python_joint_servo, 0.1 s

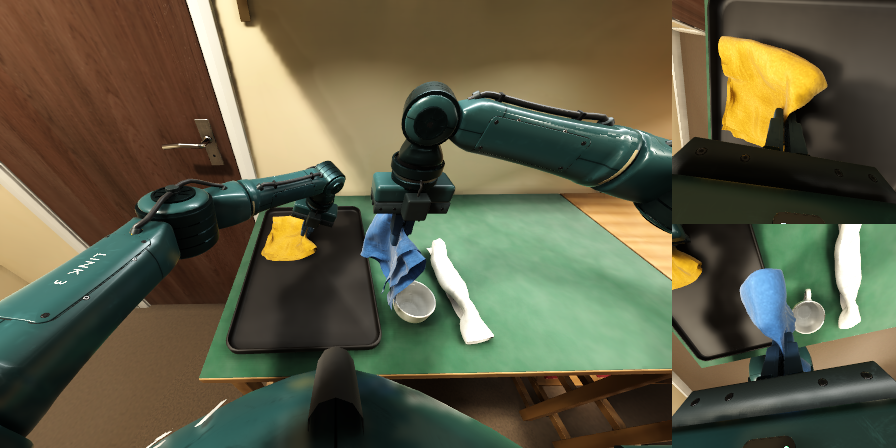R joints 94 36 -82 110 98 -99 -105, 406 -113 1013, -1 0 -100, 0 -100 0, 4. L joints 81 1 -97 47 69 -88 -133, 599 87 841, 13 34 -93, -1 -94 -34, 4. Torso joints 374. Base. Head 0 42. Camera 113 0 1309, 74 0 -67, 0 -100 0
right.servo_j([1.648, 0.622, -1.428, 1.920, 1.702, -1.730, -1.825])
right.gripper.move(0.004)
left.servo_j([1.406, 0.020, -1.687, 0.815, 1.199, -1.542, -2.328])
left.gripper.move(0.004)
torso.move(0.374)
base.move(0.000, 0.000, 0.000)
head.move(-0.001, 0.731)

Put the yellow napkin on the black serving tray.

right.gripper.move(0.000)
left.servo_j([1.395, -0.015, -1.697, 0.775, 1.187, -1.539, -2.330])
left.gripper.move(0.000)
head.move(0.001, 0.732)
